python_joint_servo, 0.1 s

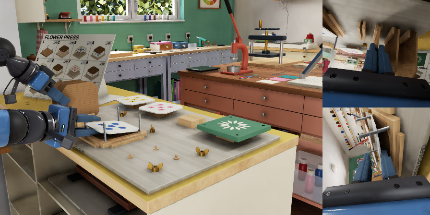R joints -48 -16 92 -87 -36 8, 450 -3 904, 96 18 -23, -23 0 -97, 24. L joints -9 -22 122 -8 -55 11, 451 184 935, 71 0 -71, 0 100 0, 7. Torso joints 762. Base. Camera 78 -758 1163, 60 76 -25, 78 -63 -2
right.servo_j([-0.833, -0.285, 1.611, -1.518, -0.626, 0.148])
right.gripper.move(0.024)
left.servo_j([-0.151, -0.390, 2.130, -0.135, -0.966, 0.185])
left.gripper.move(0.007)
torso.move(0.762)
base.move(0.000, 0.000, 0.000)

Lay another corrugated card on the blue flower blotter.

right.servo_j([-0.900, -0.320, 1.636, -1.519, -0.689, 0.170])
left.servo_j([-0.153, -0.384, 2.200, -0.131, -1.041, 0.175])
left.gripper.move(0.000)
